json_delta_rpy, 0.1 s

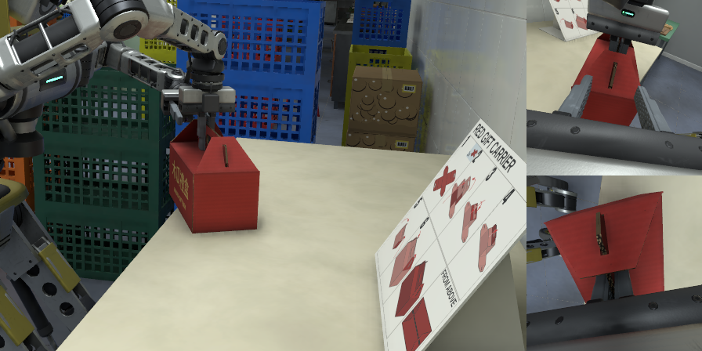R 397 106 928, 0 0 -100, 90 43 0, 4. L 350 200 962, 43 -88 -21, -90 -44 0, 59. Base. Camera 690 -1240 1266, -12 95 -28, 99 14 5

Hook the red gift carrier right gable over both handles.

{"right": {"position": {"x": 6.8, "y": -0.7, "z": 0.0}, "rotation": {"roll": 0.0, "pitch": 0.0, "yaw": -3.0}, "grip": 0.00}, "left": {"position": {"x": -8.5, "y": 16.0, "z": 12.1}, "grip": 0.90}}
